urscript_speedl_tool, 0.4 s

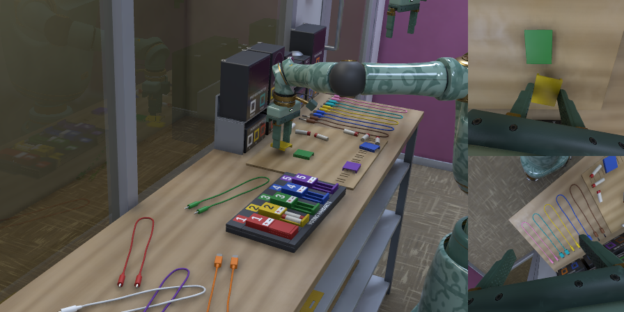R 574 445 2094, 0 100 0, -76 0 -65, 110. L 170 711 1738, 0 100 0, -62 0 -78, 42. Base. Camera 1555, 2 40 92, 100 -4 0

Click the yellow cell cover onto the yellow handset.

speedl(in_tool([0.000, 0.000, 0.000, 0.00, 0.00, 0.00]), a=5) # right
rq_move(0) # right
speedl(in_tool([0.108, 0.134, -0.041, 0.00, -0.06, -0.08]), a=5) # left
rq_move(174) # left
set_base([0.000, 0.000, 0.000])
